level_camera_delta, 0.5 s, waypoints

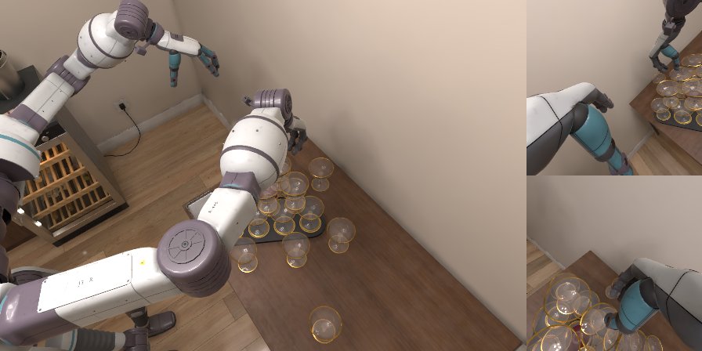R -20 868 708, -20 96 -20, 70 29 65, 34, tips 21 30 153, 30 85 155, 6 85 154. L -306 717 926, 0 100 0, -96 0 -29, 119, tips 21 13 152, 30 -130 154, 6 -130 154. Camera 1123, -9 81 58, 99 11 0

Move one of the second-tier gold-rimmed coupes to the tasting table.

R500530499500500500483t500509500i500488500m500489500 L500500500
